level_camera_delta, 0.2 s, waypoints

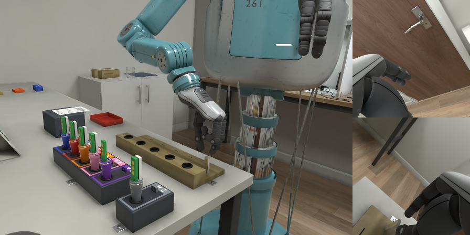R 80 235 571, 0 100 0, 69 0 -72, 7, tips 15 31 125, 15 63 126, 7 43 74. L 208 3 437, 0 100 0, 39 0 92, 96, tips 15 12 123, 21 -106 124, 4 -106 125. Base. Camera 313, 1 28 96, 100 -4 0

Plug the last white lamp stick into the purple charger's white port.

R501517500500499500501t500500499i499500500m500500500 L500500500 B500500500
